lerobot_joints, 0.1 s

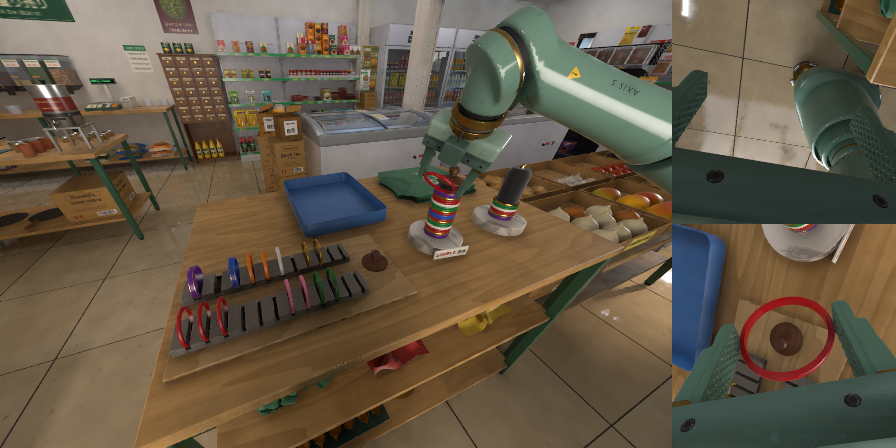R joints 131 64 -86 108 -142 129 57, 541 -367 245, 39 -19 -90, -83 -49 -26, 70. L joints 168 68 -129 109 164 -130 84, 433 378 230, -1 0 -100, 0 -100 0, 110. Torso joints 189. Base. Head -20 34. Camera 219 -30 420, 78 -28 -56, -34 -94 0
{"right_j1.pos": 131.0, "right_j2.pos": 63.7, "right_j3.pos": -85.8, "right_j4.pos": 108.2, "right_j5.pos": -141.6, "right_j6.pos": 129.0, "right_j7.pos": 56.8, "right_grip.pos": 64, "left_j1.pos": 168.4, "left_j2.pos": 68.2, "left_j3.pos": -128.6, "left_j4.pos": 109.2, "left_j5.pos": 163.8, "left_j6.pos": -130.2, "left_j7.pos": 83.8, "left_grip.pos": 100, "t1.pos": 189.3, "forward.pos": 0.0, "left.pos": 0.0, "turn_left.pos": 0.0, "pan.pos": -19.7, "tilt.pos": 33.9}

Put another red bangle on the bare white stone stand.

{"right_j1.pos": 133.5, "right_j2.pos": 68.5, "right_j3.pos": -88.6, "right_j4.pos": 106.4, "right_j5.pos": -146.3, "right_j6.pos": 126.0, "right_j7.pos": 46.8, "right_grip.pos": 55, "left_j1.pos": 168.4, "left_j2.pos": 68.2, "left_j3.pos": -128.6, "left_j4.pos": 109.2, "left_j5.pos": 163.8, "left_j6.pos": -130.3, "left_j7.pos": 83.8, "left_grip.pos": 100, "t1.pos": 189.3, "forward.pos": -0.1, "left.pos": 0.0, "turn_left.pos": 0.0, "pan.pos": -19.6, "tilt.pos": 33.9}
